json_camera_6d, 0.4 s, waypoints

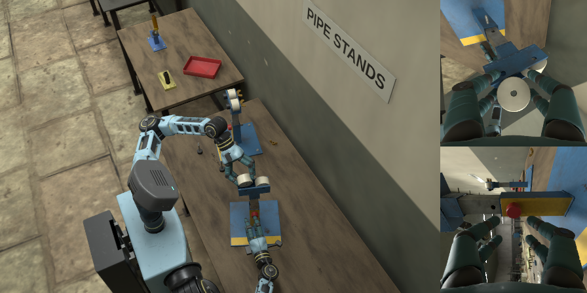R 124 310 1668, -24 -73 64, 8 64 77, 41, tips 18 -29 131, 19 28 131, -19 29 131, -19 -28 131. L 94 117 1565, 50 85 18, 82 -40 -40, 43, tips 18 29 131, 19 -29 131, -19 -31 131, -19 32 131. Base. Camera 2375, -8 -63 -77
{"right": {"position": [0.124, 0.310, 1.668], "rotation": [0.968, -0.233, 0.090, 0.082, 0.638, 0.765], "gripper": 0.041, "thumb": [0.018, -0.029, 0.131], "index": [0.019, 0.028, 0.131], "middle": [-0.019, 0.029, 0.131], "ring": [-0.019, -0.028, 0.131]}, "left": {"position": [0.094, 0.117, 1.565], "rotation": [0.272, -0.348, 0.897, 0.822, -0.400, -0.404], "gripper": 0.043, "thumb": [0.018, 0.029, 0.131], "index": [0.019, -0.029, 0.131], "middle": [-0.019, -0.031, 0.131], "ring": [-0.019, 0.032, 0.131]}, "base": [0.000, 0.000, 0.000]}

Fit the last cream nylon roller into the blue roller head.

{"right": {"position": [0.125, 0.311, 1.667], "rotation": [0.966, -0.241, 0.097, 0.080, 0.630, 0.773], "gripper": 0.041, "thumb": [0.019, -0.029, 0.131], "index": [0.019, 0.028, 0.131], "middle": [-0.019, 0.029, 0.131], "ring": [-0.019, -0.028, 0.131]}, "left": {"position": [0.095, 0.113, 1.558], "rotation": [0.271, -0.345, 0.899, 0.821, -0.404, -0.403], "gripper": 0.047, "thumb": [0.018, 0.030, 0.131], "index": [0.019, -0.033, 0.132], "middle": [-0.019, 0.004, 0.118], "ring": [-0.019, -0.003, 0.119]}, "base": [0.000, 0.000, 0.000]}
